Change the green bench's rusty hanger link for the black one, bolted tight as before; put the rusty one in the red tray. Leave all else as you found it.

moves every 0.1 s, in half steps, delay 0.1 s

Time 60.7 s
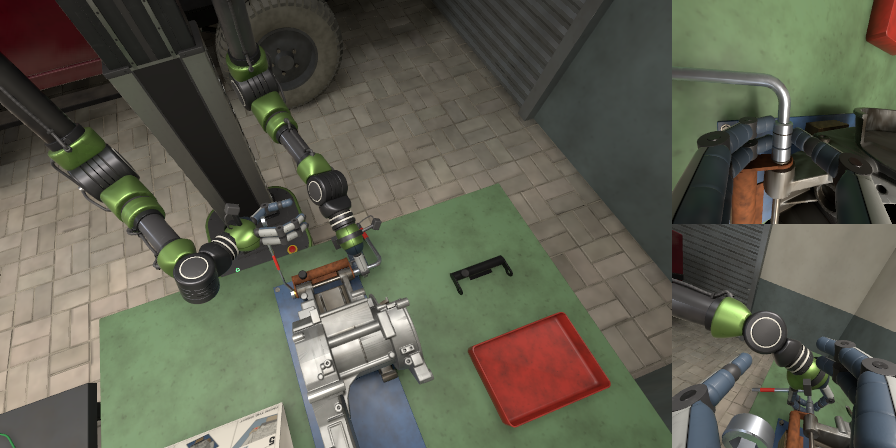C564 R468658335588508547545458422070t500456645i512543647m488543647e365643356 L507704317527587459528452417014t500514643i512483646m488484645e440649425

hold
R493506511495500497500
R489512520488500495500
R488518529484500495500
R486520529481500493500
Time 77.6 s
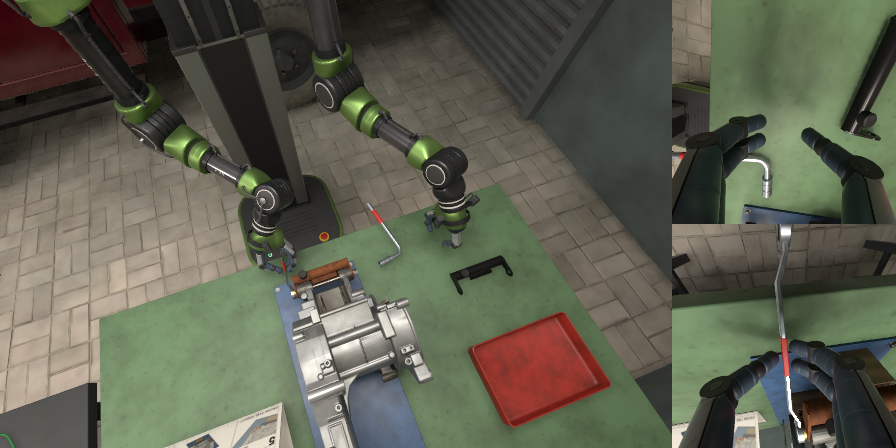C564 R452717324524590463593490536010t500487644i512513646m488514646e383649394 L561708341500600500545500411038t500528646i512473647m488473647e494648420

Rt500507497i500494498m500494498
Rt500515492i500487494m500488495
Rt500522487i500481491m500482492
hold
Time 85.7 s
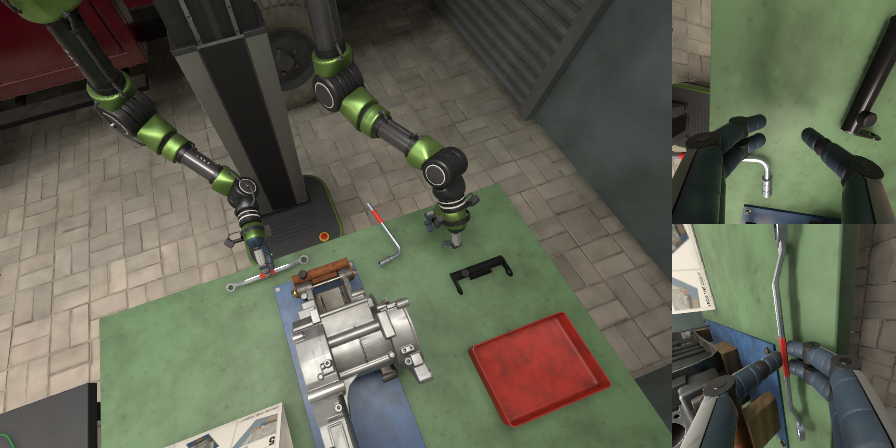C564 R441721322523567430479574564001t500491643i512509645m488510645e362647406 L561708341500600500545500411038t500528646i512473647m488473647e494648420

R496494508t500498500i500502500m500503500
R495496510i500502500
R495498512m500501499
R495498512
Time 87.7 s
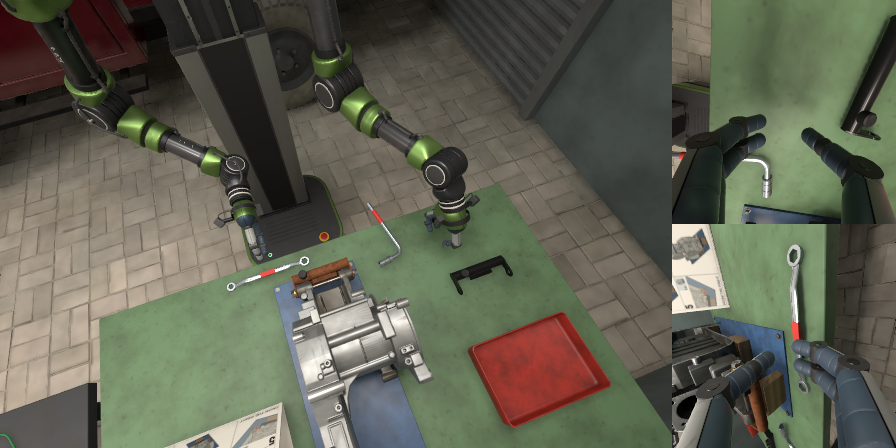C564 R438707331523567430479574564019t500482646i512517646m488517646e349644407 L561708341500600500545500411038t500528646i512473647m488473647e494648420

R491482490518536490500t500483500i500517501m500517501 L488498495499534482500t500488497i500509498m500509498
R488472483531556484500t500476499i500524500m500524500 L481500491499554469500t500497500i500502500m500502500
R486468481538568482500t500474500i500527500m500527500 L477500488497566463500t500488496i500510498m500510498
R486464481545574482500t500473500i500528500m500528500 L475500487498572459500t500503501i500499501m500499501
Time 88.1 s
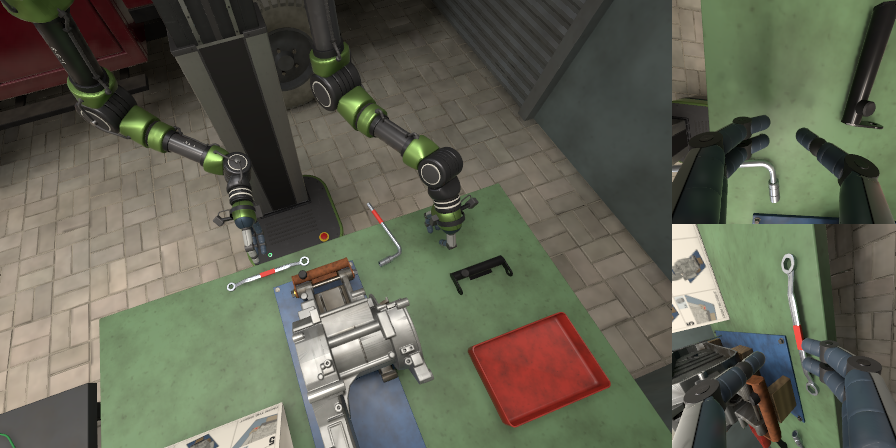C564 R436705329515572432493569572048t500466646i512531647m488532647e351644406 L560708341508600499531497405026t500521644i512478646m488478646e492648422

R485462484548574485500t500476500i500528500m500525500 L474500489497572457500i500499501m500499501
R483460486550574487500t500478500i500522500m500521500 L473500487497572455500
R481460487550574487500i500514500m500514500 L474500489496572453500t500503501
R479460486552574486500t500490499i500509499m500510499 L471500488496572453500
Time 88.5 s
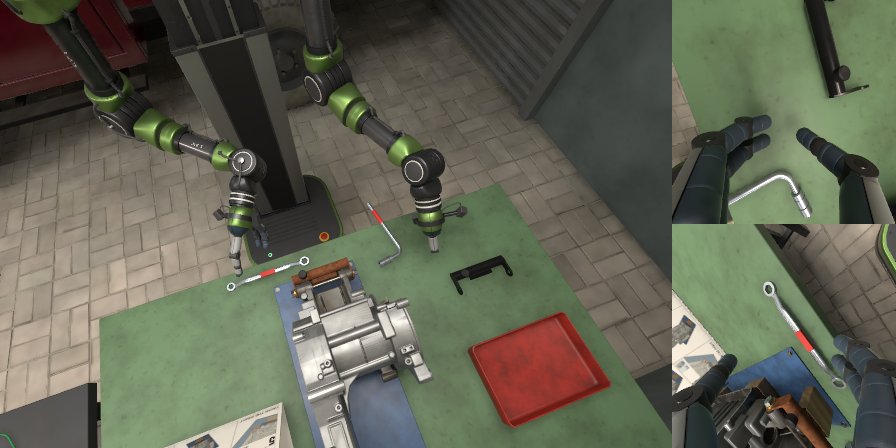C564 R433700326498587451532547582113t500435646i512565648m488564648e362647404 L556708338530595490489493401028t500523645i512478646m488478646e487649428

R478460484554572485500i500504499 L469500489495572451500
R475462480557568482500 L469502489495570451500
R472464477559564475500 L470502490495570449500
R465468473561556467500 L470502490495568449500
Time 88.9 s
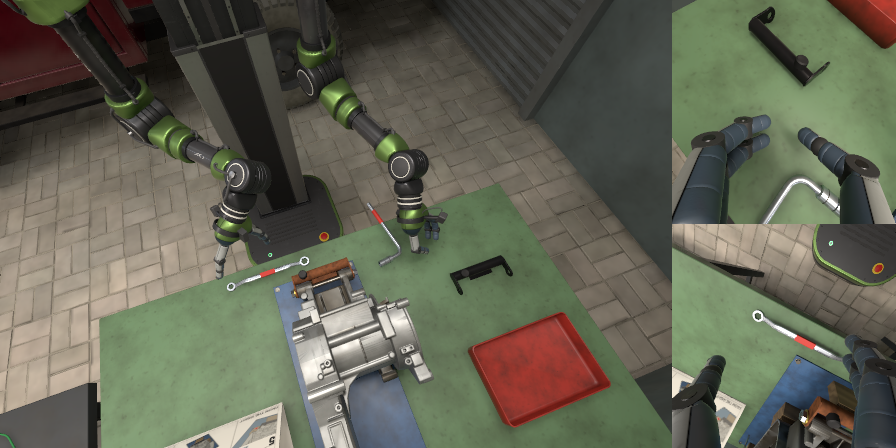C564 R430694325493598482567518572126t500425645i512573647m488573647e376649399 L552708336547583472449500414029t500524645i512477647m488477647e482649434

R458472467560550456500 L470502490492568448500
R448480460554542444500 L469502489492568448500
R442488455544536434500 L469502489490568447500
R437500452533528425500 L467500489489566445500
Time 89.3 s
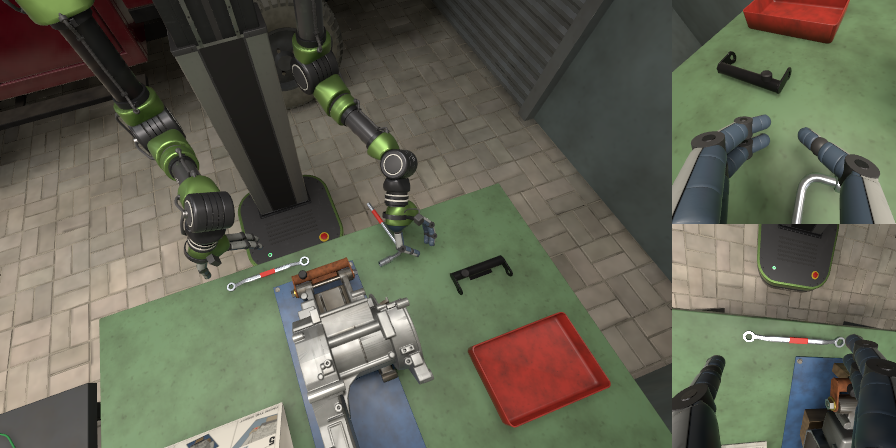C564 R424690320515598516585479548126t500425645i512574646m488573647e383649390 L548708333554567449422517439029t500524645i512477647m488477647e479649438

R437506452523524420500 L465500490487566445500
R438512454512522417500 L466500492487564443500
R440514456505524415500 L467500494485564444500
R441516459501526414500 L463500497484562442500
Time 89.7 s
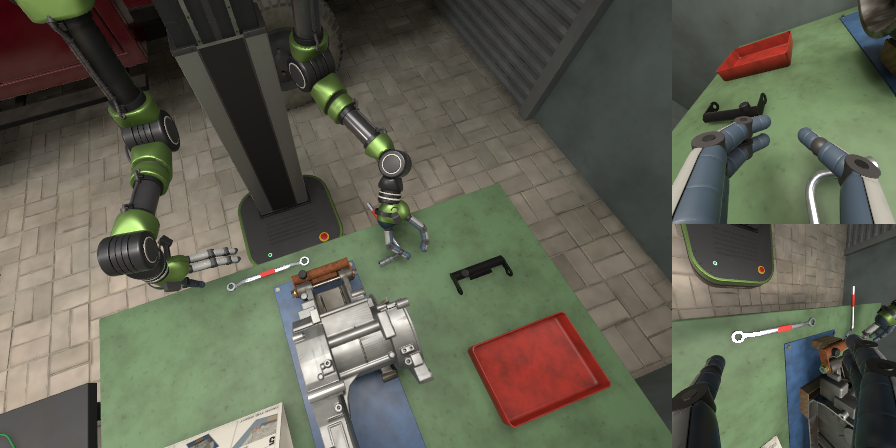C564 R415690312559577526571436528126t500425645i512574646m488573647e381649387 L542708331548546426414540469029t500524645i512477647m488477647e477649440

R443516463501528414500 L463498497482562443500
R444512467498528419500 L462496499480562441500
R447510470498528425500 L463494501478560442500
R457506478496524439500 L462494505478560442500
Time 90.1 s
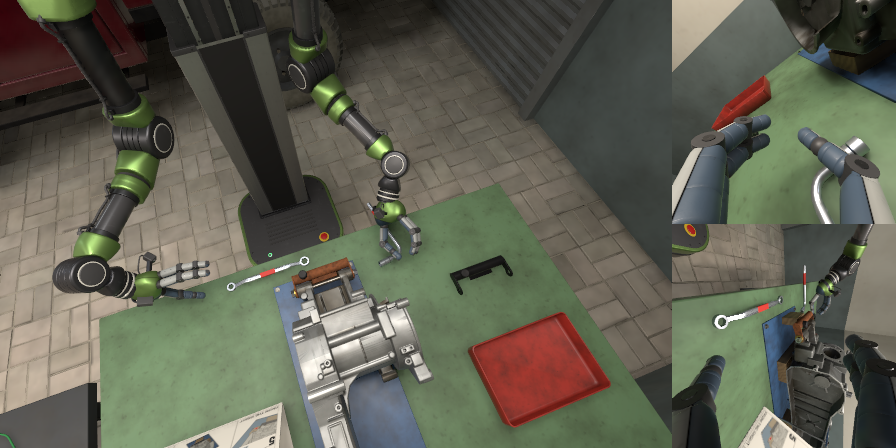C564 R406692305591539516536408519126t500425645i512574646m488573647e377648385 L536708329530525408425566493029t500524645i512477647m488477647e477649439

R468504485498520453500 L463494507476558443500
R481502491497514471500 L463496507476560443500
L463496509474558443500
R498500501499502496500 L464496507472560444500
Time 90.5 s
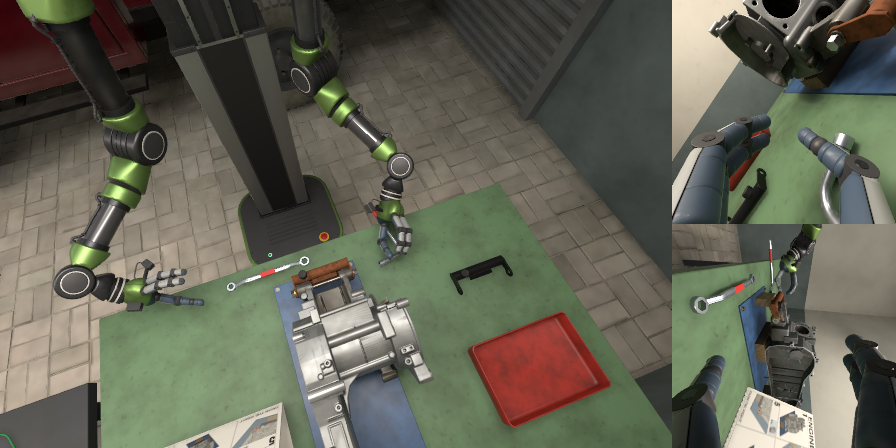C564 R400692302600509504508402517126t500425645i512574646m488573647e374648381 L529706330502506400451587504029t500524645i512477647m488477647e479649436

R501498502 L466496506473560446500
L469496501471562446500
L469498501471562446500
L471498501469562447500
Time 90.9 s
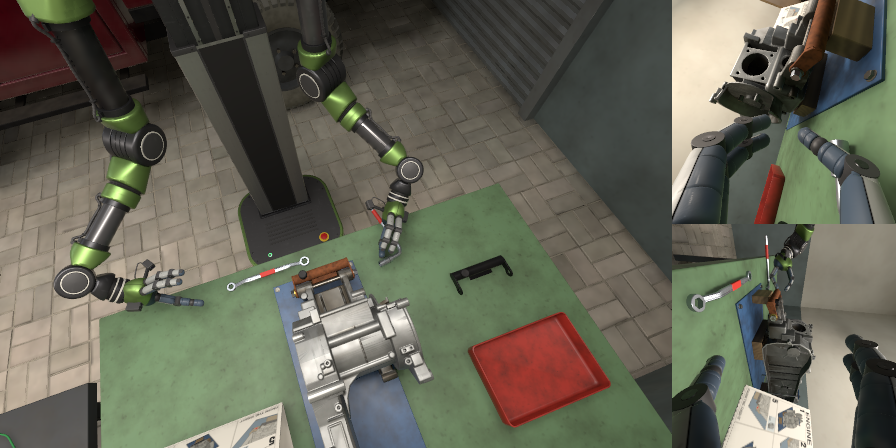C564 R400692301600507503506402518126t500425645i512574646m488573647e373648381 L522706331468495405482598501029t500524645i512477647m488477647e485649431

L471498501470560449500
L475498501471558453500
L477498501474554456500
L482498501476546463500
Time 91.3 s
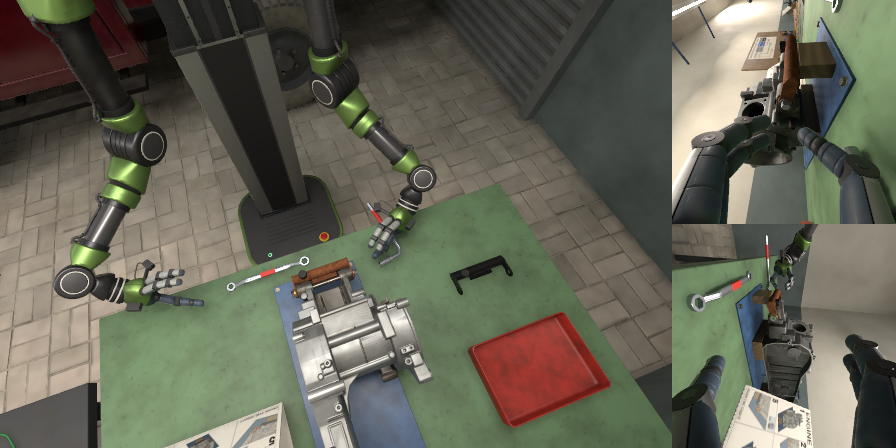C564 R400692301600507503506402518126t500425645i512574646m488573647e373648381 L516706331436494423509598485029t500524645i512477647m488477647e493648424

L485498500483536472500
L490498501489522485500
hold
hold
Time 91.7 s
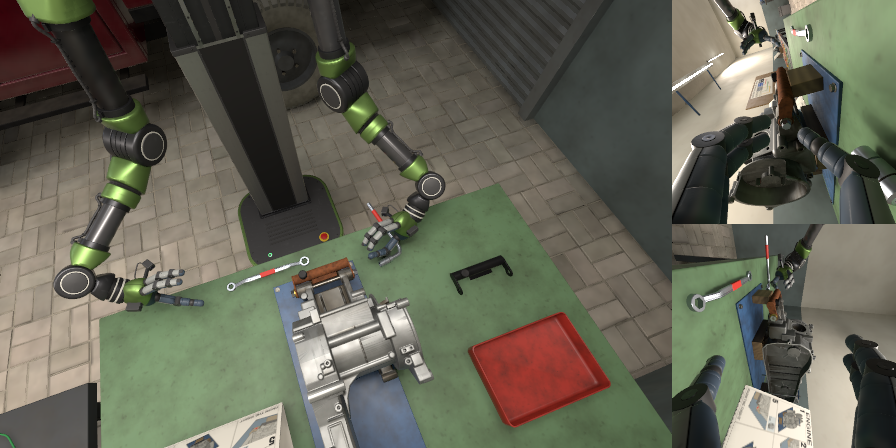C564 R400692301600507503507402518126t500425645i512574646m488573647e373648381 L514706331420500440521593471029t500524645i512477647m488477647e498647419

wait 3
L501500502
R503500501
L501500504499500498500
hold
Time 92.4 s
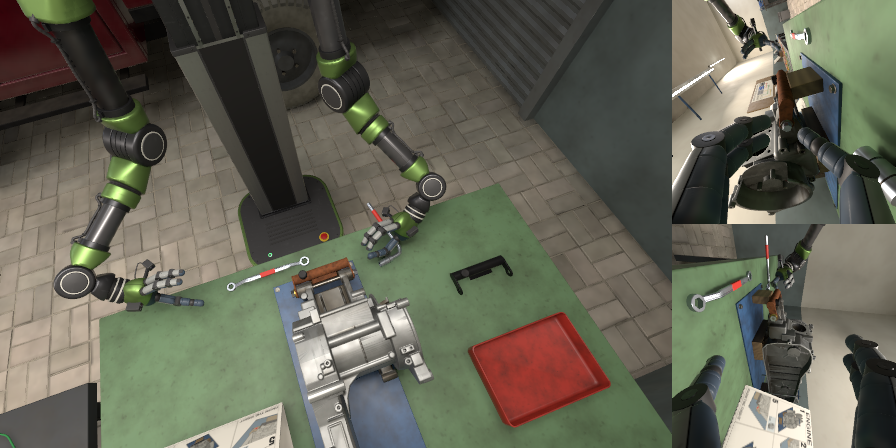C564 R400692301600507503507402518126t500425645i512574646m488573647e373648381 L513706331419500441522593470029t500524645i512477647m488477647e498647419

hold
hold
B501501500
B505508500
B513520500
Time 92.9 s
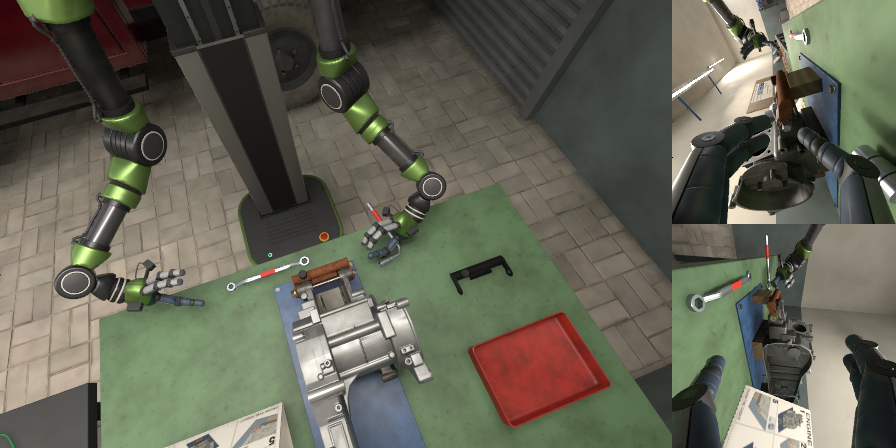C564 R400693301600507503506402518126t500425645i512574646m488573647e374648381 L514706331419500441522593470029t500524645i512477647m488477647e498647419

B522533500
B529542499
B532545499
B530543499
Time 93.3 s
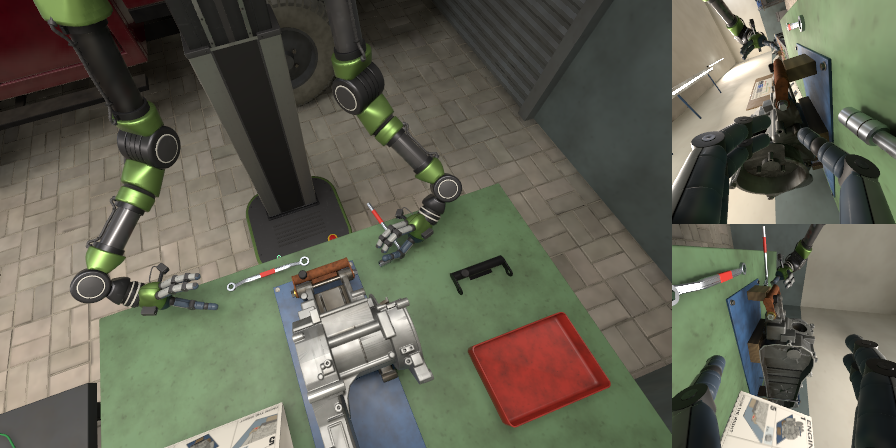C564 R413692298600507503506402518126t500425645i512574646m488573647e387648378 L526705328419500441523592469029t500524645i512477647m488477647e512647415

B524534500
B515521500
L487492506
hold
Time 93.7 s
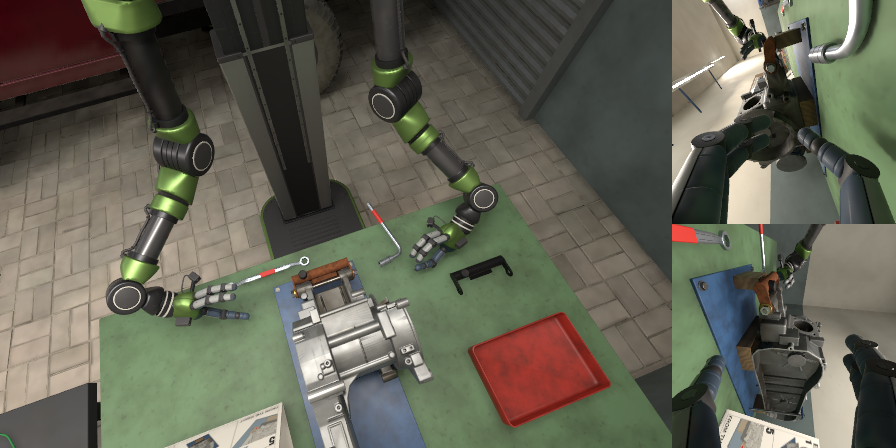C564 R432693292600508503507402518126t500425645i512574646m488573647e404648373 L545706322419500442522593470029t500524645i512477647m488477647e528647411

L492494502500500500500
hold
L508502498
hold
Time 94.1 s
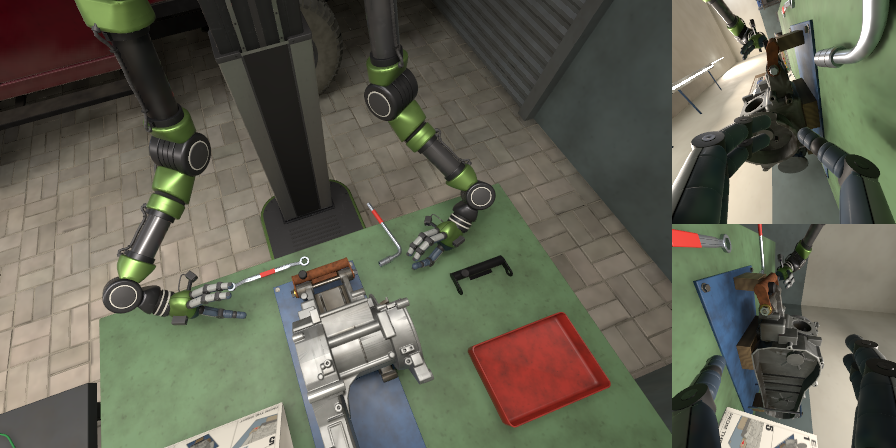C564 R429692293600507502506402518126t500425645i512574646m488573647e404648373 L542705323419500442522593469029t500524645i512477647m488477647e528647410

hold
hold
hold
hold
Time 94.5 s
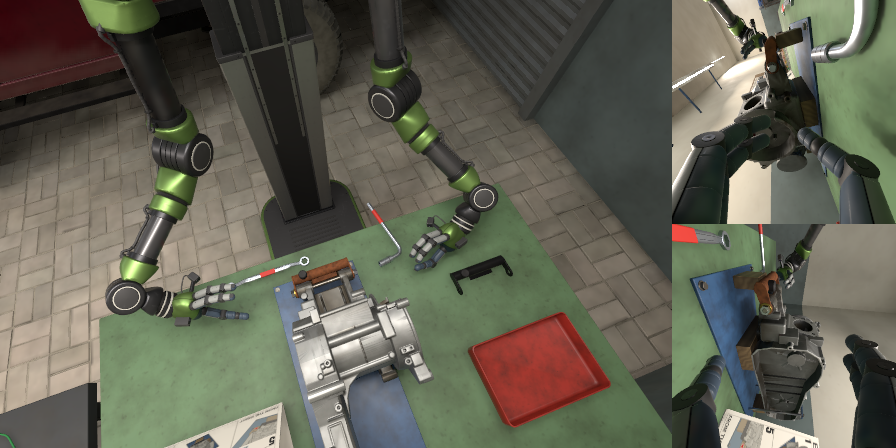C564 R431693293600507503507402518126t500425645i512574646m488573647e404648373 L544706322419500442522593470029t500524645i512477647m488477647e529647410

hold
hold
R538500513500488500500 L474500498500508500500t500498500i500502500m500502500
R576498529500476500500 L443500492500516500500t500496499i500503499m500503499
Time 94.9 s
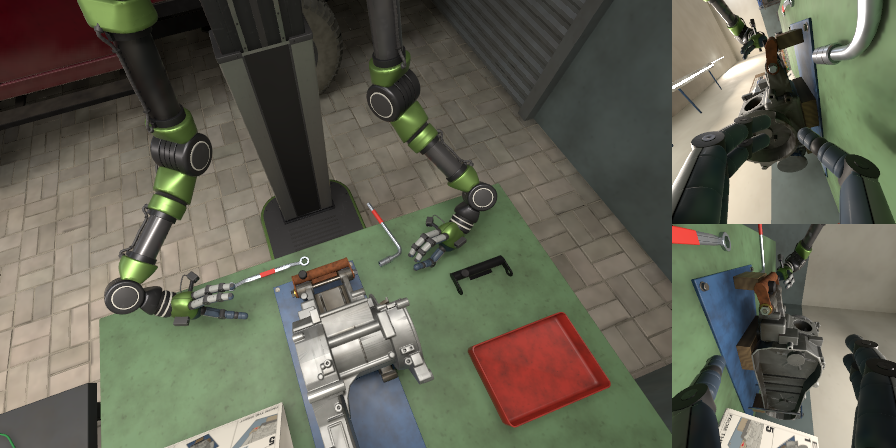C564 R430693293600507502506402518126t500425645i512574646m488573647e404648373 L544706322419500442522593470029t500524645i512477647m488477647e529647410

R614498542500464500500 L408500487500526500500t500499500i500501500m500501500
R625498547500460500500 L390500484500532500500t500495499i500504499m500505499
R614498544500464500500 L388500484500532500500t500501501i500500501m500500501
R593498536500472500500 L395500486500530500500
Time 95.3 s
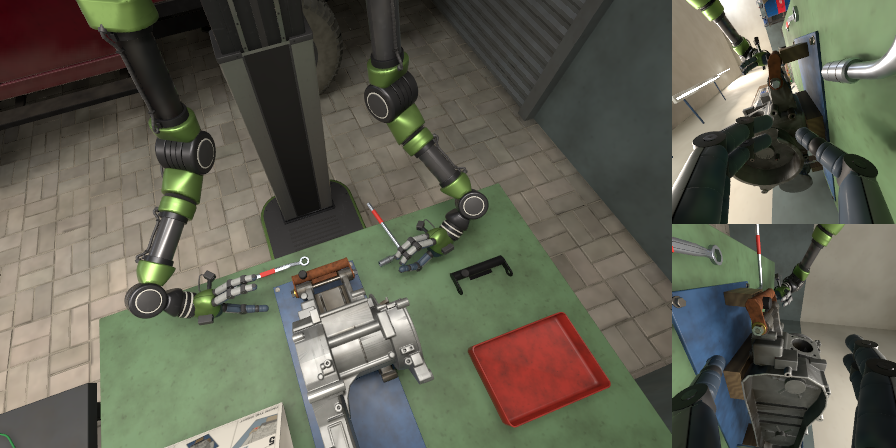C564 R445692298598507519504402518126t500425645i512574646m488573647e406648373 L531706320412500452518593467024t500521645i512480646m488480646e527647409

R558498524500482500500 L414498491500524500500
L431498494498518501500m500499500
L457498497498512501500
hold
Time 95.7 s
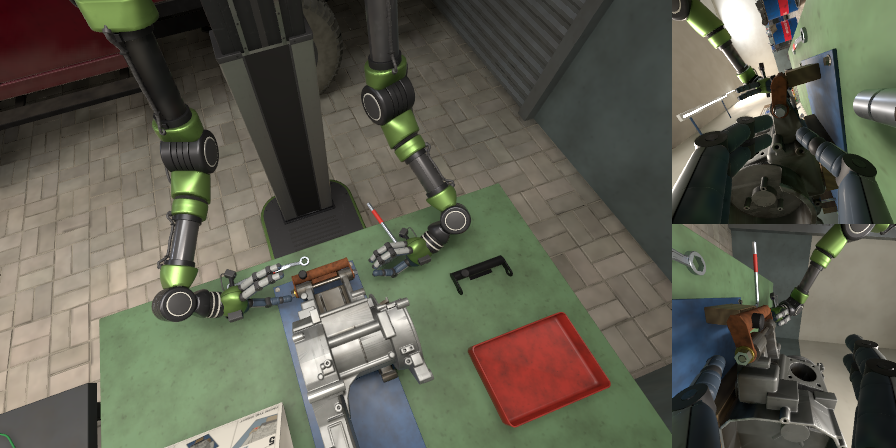C564 R458692303595507532501402519126t500425645i512574646m488573647e409648372 L516706318406500466513593465025t500522646i512479647m488480647e525647407

L494498500
R501500502
hold
hold
hold
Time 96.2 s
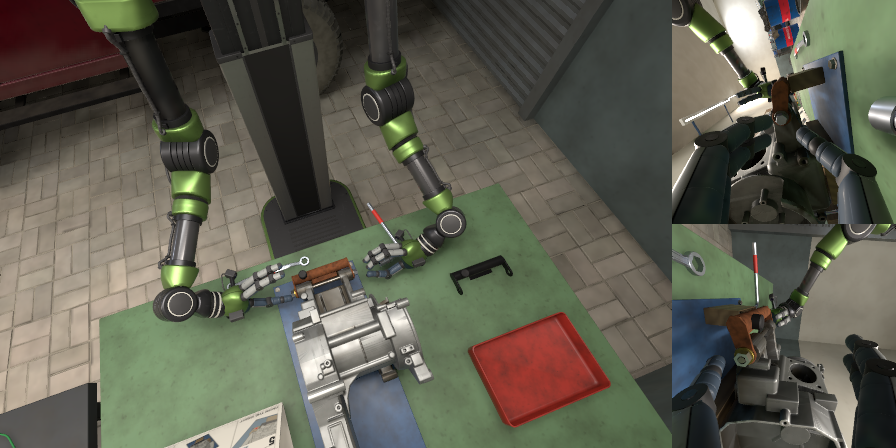C564 R458693303594507532501402519126t500425645i512574646m488573647e409648372 L513706318405500468512593464026t500522646i512479647m488479647e524647406

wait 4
L492498500497500499500
L482498497
L471498494493500498500
L466498492492500496500
L466498492491500497500
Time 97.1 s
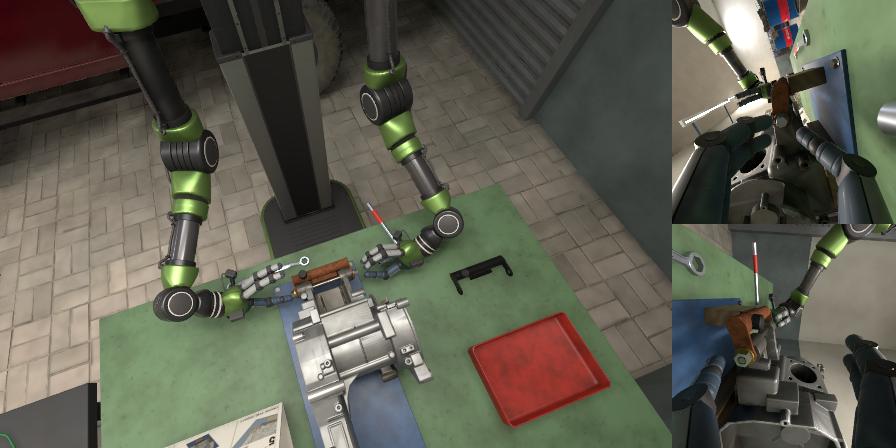C564 R458693303594507532501402519126t500425645i512574646m488573647e409648372 L511706317405500468512592463026t500522646i512479647m488479647e523647407

L469498493492500496500
L475498495493500498500
L480498498495500497500
L489498499
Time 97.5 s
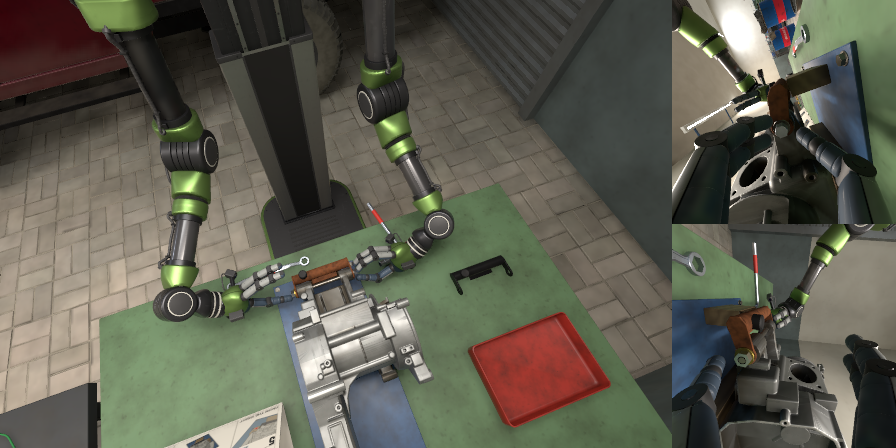C564 R458693303594507532501402519126t500425645i512574646m488573647e409648372 L505706316405500469514590459026t500522646i512479647m488479647e522648408

L494498500
hold
Lt500499500i500501500m500501500
Lt500495499i500505499m500504499
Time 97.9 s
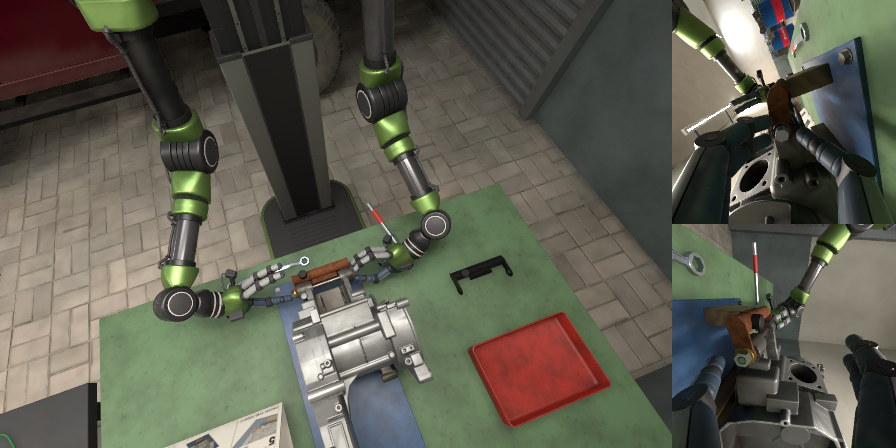C564 R458693303594507532501402519126t500425645i512574646m488573647e409648372 L504706316405501469515589457026t500522646i512479647m488479647e521648409

Lt500494498i500505498m500505498
Lt500494498i500506498
Lt500496498i500506498m500504499
Lt500497499
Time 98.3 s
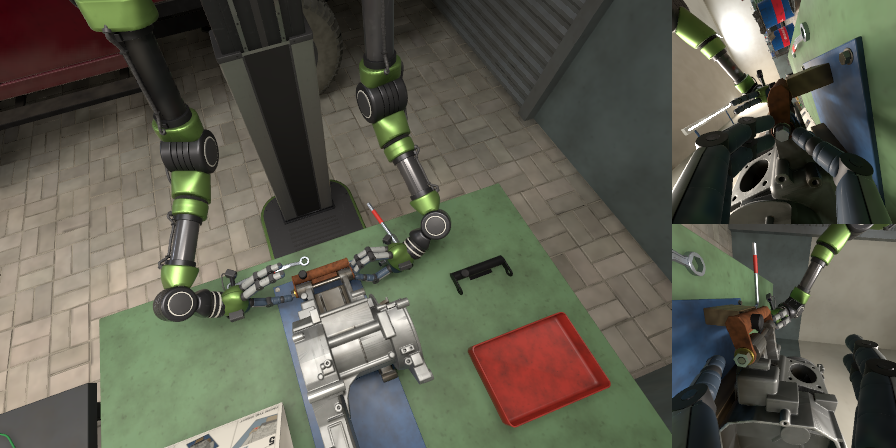C564 R458693303594507532501402519126t500425645i512574646m488573647e409648372 L504705316405500469515589457017t500517644i512481646m488483645e521648409

Lt500497500i500506499m500503500
Lt500497499i500507498m500503499
Lt500497499m500504499
Lt500496499i500508498
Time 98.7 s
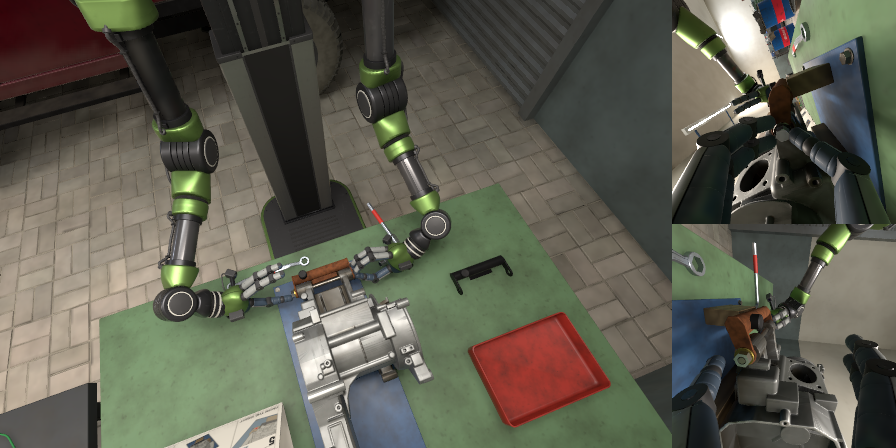C564 R458693303594507532501402519126t500425645i512574646m488573647e409648372 L504705316405500469514589457013t500514643i512482646m488485645e521648409

Lt500496499m500505499
Lt500495498i500509497m500505498
Lt500497499i500507498m500504499
Lt500494497i500510496m500506497
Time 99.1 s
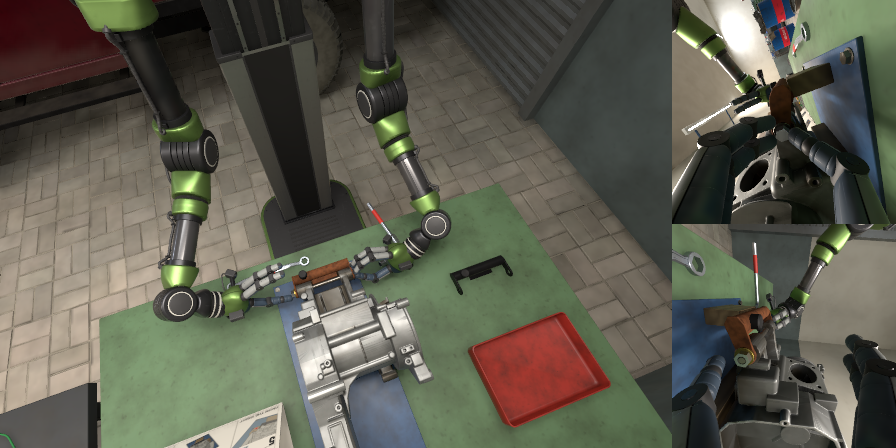C564 R458693303594507532501402519126t500425645i512574646m488573647e409648372 L504705316405500469514589457012t500513643i512483646m488485646e521648409

Lt500493497m500507497
Lt500492496i500511496m500508497
Li500512496
Lt500491496m500509497
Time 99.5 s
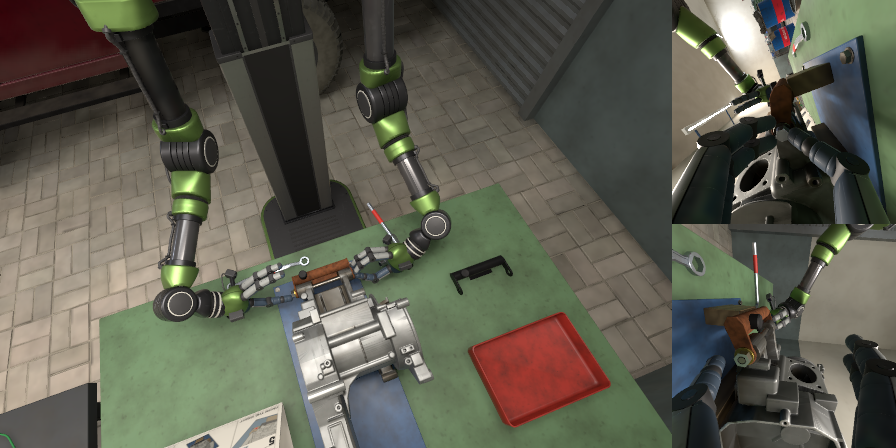C564 R458693303594507532501402519126t500425645i512574646m488573647e409648372 L504705315405500469514589458011t500512643i512483646m488486645e521648409

hold
hold
hold
hold
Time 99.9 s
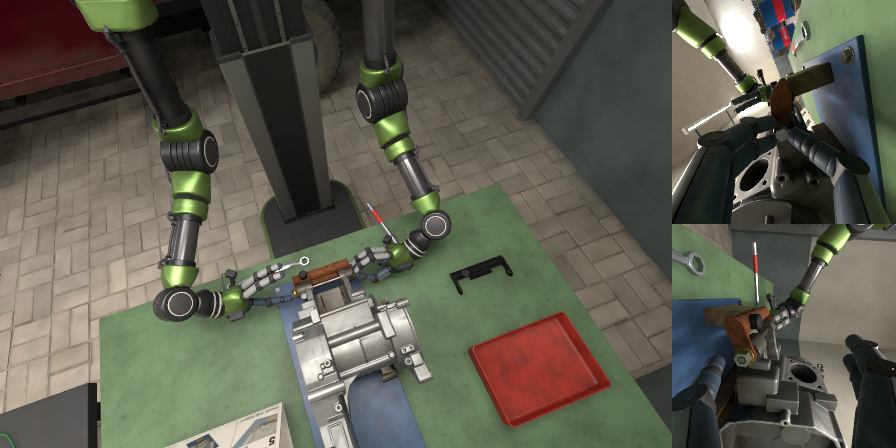C564 R458693303594507532501402519126t500425645i512574646m488573647e409648372 L504705315405500468514589458010t500512642i512483646m488486646e521648408

hold
hold
hold
hold
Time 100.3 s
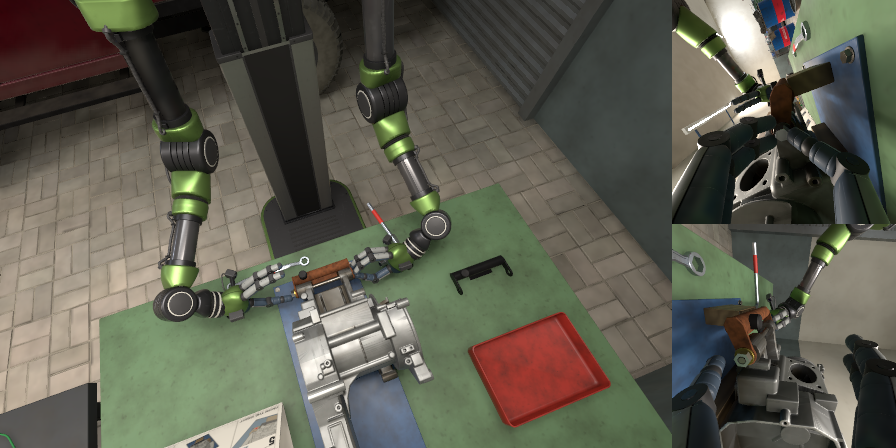C564 R458693303594507532501402519126t500425645i512574646m488573647e409648372 L504705315405500468514589458010t500512642i512483646m488486646e521648408

hold
hold
hold
hold
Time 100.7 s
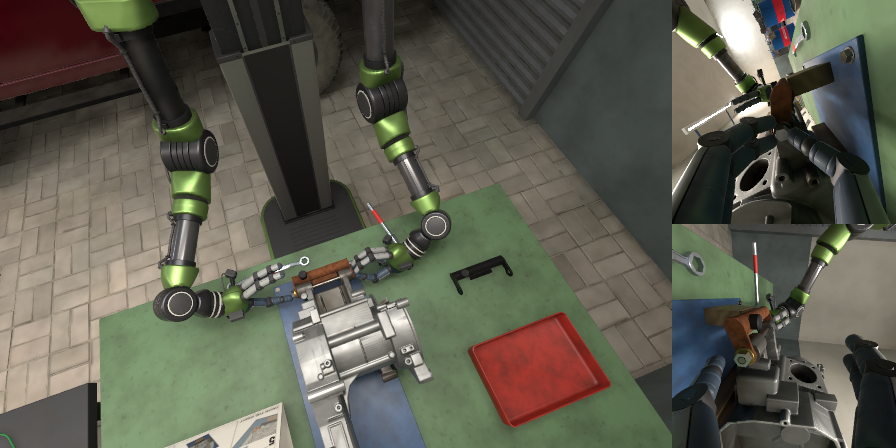C564 R458693303594507532501402519126t500425645i512574646m488573647e409648372 L504705315405500468514589458010t500512642i512483646m488486646e521648408

hold
hold
hold
hold
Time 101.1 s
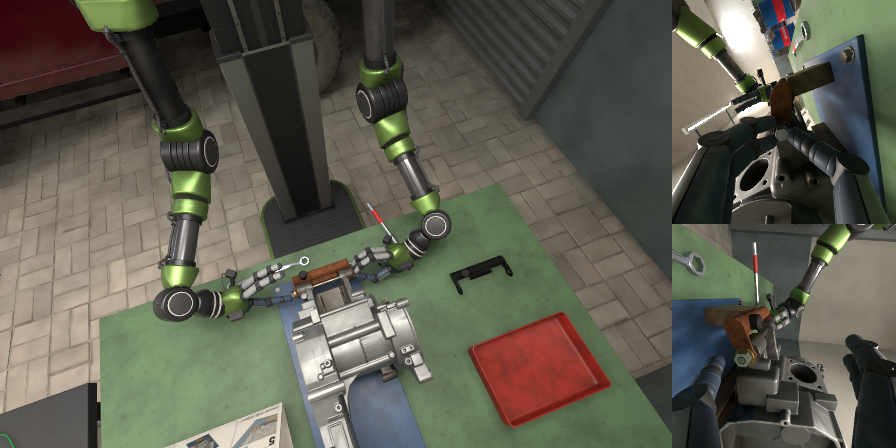C564 R458693303594507532501402519126t500425645i512574646m488573647e409648372 L504705315405500468514589458010t500512642i512483646m488486646e521648408

hold
hold
hold
hold
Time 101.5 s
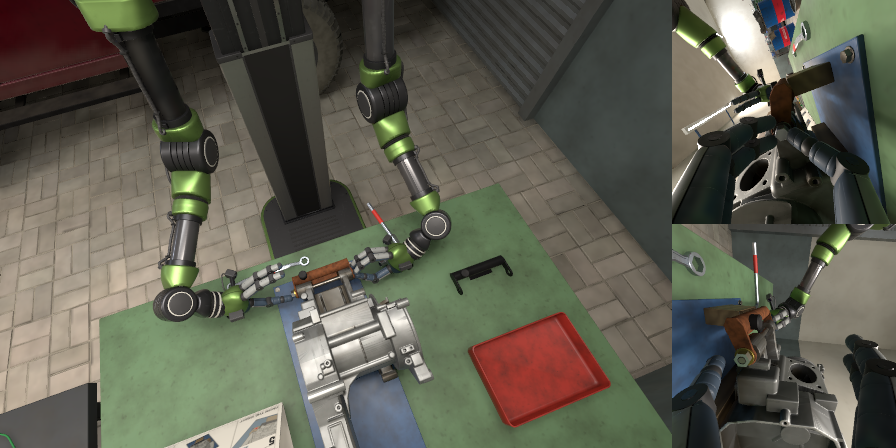C564 R458693303594507532501402519126t500425645i512574646m488573647e409648372 L504705315405500468514589458010t500512642i512483646m488486645e521648408

hold
hold
hold
hold
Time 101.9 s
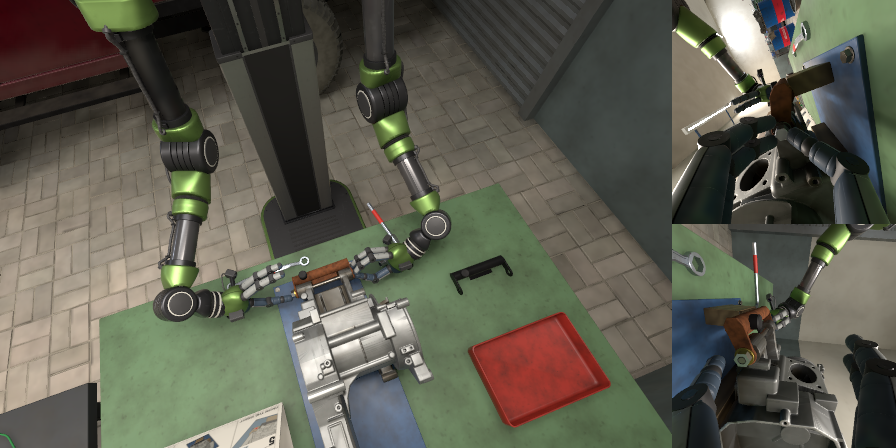C564 R458693303594507532501402519126t500425645i512574646m488573647e409648372 L504705315405500468514589458010t500512642i512483646m488486645e521648409

hold
hold
hold
hold
